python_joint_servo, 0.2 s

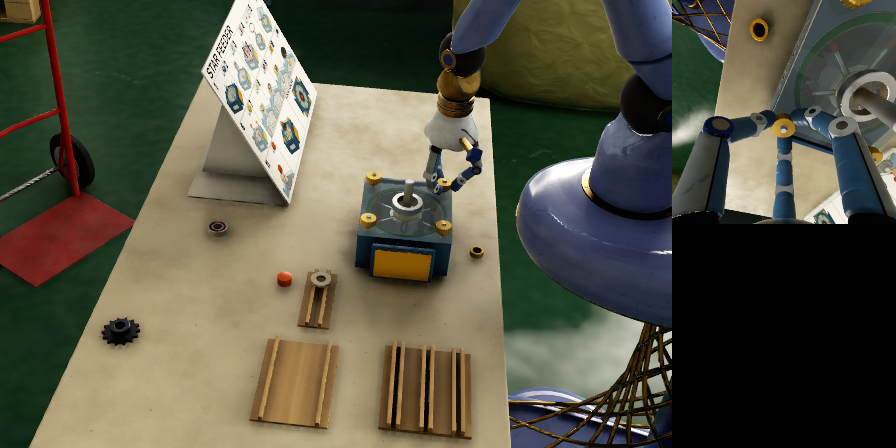R joints -26 23 -29 138 28 24 -34, 366 -8 94, 0 0 -100, 99 10 0, 20, tips 0 -18 145, 16 7 145, -15 9 145. Torso joints 591. Base. Camera 186 1270 980, 22 -76 -61, -95 -31 4
arm.servo_j([-0.446, 0.406, -0.514, 2.409, 0.493, 0.417, -0.590])
arm.gripper.move(0.020)
arm.move_thumb(0.000, -0.018, 0.145)
arm.move_index(0.016, 0.007, 0.145)
arm.move_middle(-0.015, 0.009, 0.145)
torso.move(0.591)
base.move(0.000, 0.000, 0.000)

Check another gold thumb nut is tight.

arm.servo_j([-0.466, 0.404, -0.534, 2.409, 0.500, 0.424, -0.537])
arm.gripper.move(0.018)
arm.move_thumb(0.000, 0.010, 0.126)
arm.move_index(-0.018, -0.011, 0.117)
arm.move_middle(0.017, -0.013, 0.116)
